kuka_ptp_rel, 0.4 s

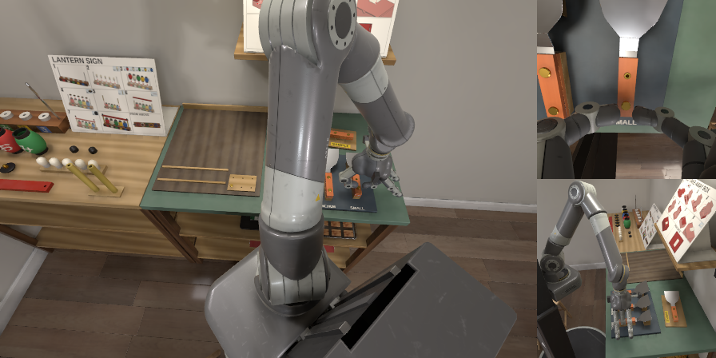R joints 33 30 -52 127 26 44 12, 142 -418 64, -2 -3 -100, -69 -72 3, 13, tips 0 -20 158, 30 123 158, 0 17 160, -30 121 160. Torso joints 733. Base. Head -40 56. Camera -5 111 771, 43 -36 -83, -64 -77 0

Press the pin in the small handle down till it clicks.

PTP_REL {A1 0.13, A2 0.03, A3 0.02, A4 -0.07, A5 -0.01, A6 0.04, A7 -0.09}
GRIP(1.7)
SET_thumb({thumb_x 0.0, thumb_y 6.2, thumb_z -0.1})
SET_middle({middle_x 0.0, middle_y -5.9, middle_z 0.6})
